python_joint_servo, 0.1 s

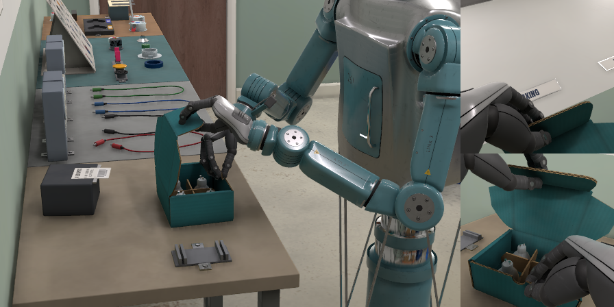R joints 27 21 -44 122 9 -70 69, 467 -12 67, 10 54 -84, 99 -7 7, 0, tips 15 42 124, 21 54 125, 5 54 125. L joints 18 14 -32 115 -42 -14 67, 548 26 206, 79 -51 -34, -40 1 -92, 2, tips 16 -40 124, 22 -56 126, 4 -56 125. Torso joints 259. Base. Camera 880 1497 724, -26 -90 -36, -96 28 0
right.servo_j([0.476, 0.365, -0.765, 2.131, 0.162, -1.228, 1.203])
right.gripper.move(0.000)
right.move_thumb(0.015, 0.042, 0.124)
right.move_index(0.021, 0.054, 0.125)
right.move_middle(0.005, 0.054, 0.125)
left.servo_j([0.313, 0.238, -0.556, 2.003, -0.729, -0.242, 1.165])
left.gripper.move(0.002)
left.move_thumb(0.016, -0.040, 0.124)
left.move_index(0.022, -0.056, 0.126)
left.move_middle(0.004, -0.056, 0.125)
torso.move(0.259)
base.move(0.000, 0.000, 0.000)

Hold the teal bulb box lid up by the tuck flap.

right.servo_j([0.476, 0.365, -0.764, 2.132, 0.164, -1.229, 1.203])
right.move_thumb(0.018, 0.067, 0.112)
right.move_index(0.020, 0.037, 0.117)
right.move_middle(0.005, 0.046, 0.121)
left.servo_j([0.297, 0.244, -0.566, 2.002, -0.718, -0.259, 1.165])
left.gripper.move(0.006)
left.move_thumb(0.016, -0.036, 0.124)
left.move_index(0.021, -0.060, 0.126)
left.move_middle(0.004, -0.057, 0.124)
